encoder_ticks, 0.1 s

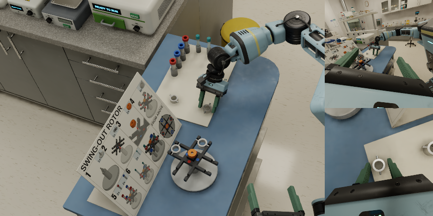R joints 105 70 -88 90 -72 60 -45, 551 -390 926, 28 43 -86, 85 -53 0, 48. L joints 70 38 -13 120 115 -65 135, 425 116 1226, 6 -100 -7, -93 -3 -37, 110. Torso joints 430. Base. Camera 616 591 2296, 7 -59 -81, -99 4 -11
3242,2845,1045,3069,1227,2729,1539,48,2844,2480,1902,3417,3353,1312,3582,110,430,0,0,2048

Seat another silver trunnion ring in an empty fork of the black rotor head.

3242,2845,1045,3070,1227,2729,1539,27,2844,2480,1902,3417,3353,1312,3582,110,430,0,0,2048
